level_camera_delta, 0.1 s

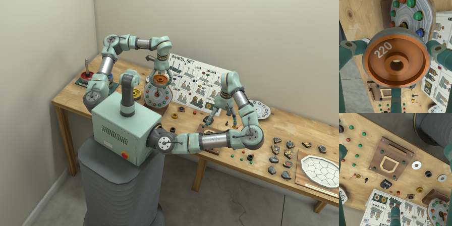R 358 1096 1109, 0 100 0, -92 0 39, 142, tips 0 -82 147, 71 41 147, -71 41 147. L 55 1149 1444, 0 100 0, -8 0 100, 93, tips 0 56 147, 47 -25 147, -47 -26 147. Base. Camera 1409, 7 70 71, 100 -10 0

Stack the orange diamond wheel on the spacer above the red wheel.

R500500500t500500500i500500500 L437489532499481501485t500485499i476511496m524510496
